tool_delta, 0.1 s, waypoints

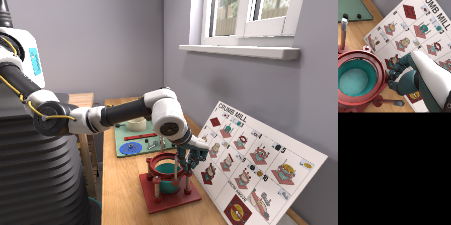R 65 362 475, 0 100 -1, 74 0 68, 11, tips 15 33 124, 24 59 125, 6 59 125, -10 43 56, -22 41 51. Base. Camera 490, 0 36 93, 100 -1 0

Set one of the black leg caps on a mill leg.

R501501507499500502489t501508498i499496499m500497499r500500500l501499501 B500500500
